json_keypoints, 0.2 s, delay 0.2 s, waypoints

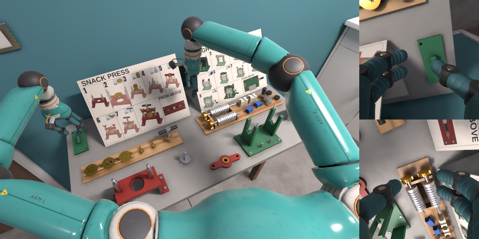R 586 37 220, 0 0 -100, 100 1 0, 43, tips 0 -31 146, 12 29 147, -12 29 147. L 496 518 149, 0 -1 -100, -2 100 -1, 28, tips 0 23 146, 12 -22 147, -12 -22 147. Base. Camera -6 128 726, 66 -4 -75, -11 -99 -5
{"right": {"points": [585.0, 36.8, 339.7, 554.1, 36.7, 219.6, 616.9, 37.1, 219.9], "thumb": [0.0, -30.6, 145.6], "index": [11.5, 29.4, 146.7], "middle": [-11.5, 29.4, 146.7]}, "left": {"points": [495.7, 519.3, 269.0, 495.7, 541.8, 148.7, 496.9, 493.8, 149.3], "thumb": [0.0, 23.0, 145.6], "index": [11.5, -22.1, 146.8], "middle": [-11.5, -22.1, 146.8]}, "base": [0.0, 0.0, 0.000]}

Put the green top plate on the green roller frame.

{"right": {"points": [585.3, 36.0, 340.1, 554.7, 35.8, 219.9, 617.7, 36.1, 220.4], "thumb": [0.0, -31.1, 145.6], "index": [11.5, 29.3, 147.0], "middle": [-11.5, 29.3, 147.0]}, "left": {"points": [552.3, 560.8, 218.1, 547.7, 583.5, 98.0, 559.2, 537.2, 98.2], "thumb": [0.0, 23.4, 146.1], "index": [11.5, -21.7, 146.2], "middle": [-11.5, -21.7, 146.2]}, "base": [0.1, -0.2, 0.001]}
